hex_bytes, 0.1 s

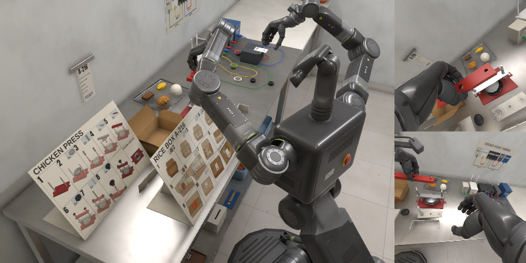R 319 687 1404, -28 93 -25, -66 0 75, 46, tips 15 16 124, 21 77 125, 4 77 126, -13 78 122, -27 80 109. L 16 755 1327, 1 100 0, 87 -1 -49, 28, tips 15 -24 124, 21 -67 125, 4 -67 126, -12 -67 122, -28 -64 109. Base. Camera 1031, 0 64 77, 100 0 0

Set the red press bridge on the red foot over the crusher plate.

7FC80480280080080084F8008008008008008008008008008008008008008008008C47968C58068087F8DCD800800800800800800800800800800800800800800800800800800
